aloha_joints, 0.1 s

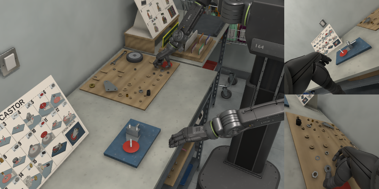R joints 86 146 -145 108 -38 -8 133, 41 -552 26, 14 10 -99, 58 -81 0, 21, tips 13 16 91, 14 63 92, 5 36 62, -8 34 55, -18 33 50. L joints 74 1 -101 55 103 -19 -24, 588 -167 120, 12 -27 -96, -41 87 -29, 81, tips 13 10 103, 18 -89 104, 3 -90 105, -11 -90 102, -24 -88 86. Torso joints 838. Base. Camera 1316 101 938, -68 -41 -61, -52 85 0
[1.285, 0.012, -1.764, 0.959, 1.792, -0.329, -0.413, 1.00, 0.013, 0.010, 0.103, 0.018, -0.089, 0.104, 0.003, -0.090, 0.105, -0.011, -0.090, 0.102, -0.024, -0.088, 0.086, 1.496, 2.553, -2.532, 1.890, -0.659, -0.146, 2.325, 0.26, 0.013, 0.016, 0.091, 0.014, 0.063, 0.092, 0.005, 0.036, 0.062, -0.008, 0.034, 0.055, -0.018, 0.033, 0.050, 0.838, 0.000, 0.000, 0.000]

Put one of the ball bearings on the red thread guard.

[1.285, 0.012, -1.764, 0.959, 1.792, -0.329, -0.414, 1.00, 0.013, 0.010, 0.103, 0.018, -0.089, 0.104, 0.003, -0.090, 0.105, -0.011, -0.090, 0.102, -0.024, -0.088, 0.086, 1.522, 2.550, -2.549, 1.872, -0.663, -0.148, 2.319, 0.19, 0.013, 0.020, 0.090, 0.015, 0.056, 0.090, 0.006, 0.036, 0.062, -0.008, 0.034, 0.054, -0.018, 0.032, 0.049, 0.838, 0.000, 0.000, 0.000]
